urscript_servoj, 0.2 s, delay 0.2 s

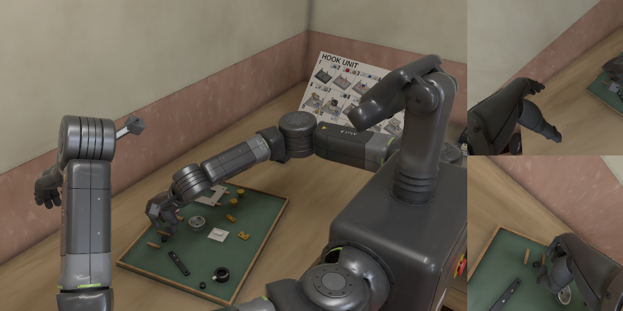R joints 88 2 -95 74 50 -74 80, 564 86 46, 0 0 -100, 100 0 0, 11, tips 17 29 106, 18 65 108, 6 43 74, -10 40 66, -21 39 60. L joints 88 57 -42 102 71 -105 33, 480 334 325, 0 0 -100, -100 0 0, 96, tips 15 12 123, 21 -106 124, 4 -106 125, -13 -107 122, -28 -104 102. Torso joints 289. Base. Camera -129 634 845, 53 -65 -55, -78 -63 -1
servoj([1.5285, 0.0268, -1.6643, 1.2902, 0.8717, -1.2990, 1.4019]) # right
rq_move(227) # right
set_thumb([0.017, 0.029, 0.106]) # right
set_index([0.018, 0.065, 0.108]) # right
set_middle([0.006, 0.043, 0.074]) # right
set_ring([-0.010, 0.040, 0.066]) # right
set_little([-0.021, 0.039, 0.060]) # right
servoj([1.5392, 0.9943, -0.7272, 1.7755, 1.2404, -1.8360, 0.5750]) # left
rq_move(0) # left
set_thumb([0.015, 0.012, 0.123]) # left
set_index([0.021, -0.106, 0.124]) # left
set_middle([0.004, -0.106, 0.125]) # left
set_ring([-0.013, -0.107, 0.122]) # left
set_little([-0.028, -0.104, 0.102]) # left
set_torso([0.289])
set_base([0.000, 0.000, 0.0000])

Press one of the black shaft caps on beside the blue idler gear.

servoj([1.5124, 0.0161, -1.6710, 1.2739, 0.8587, -1.2891, 1.4051]) # right
rq_move(226) # right
set_ring([-0.010, 0.041, 0.066]) # right
set_base([0.000, 0.000, -0.0003])
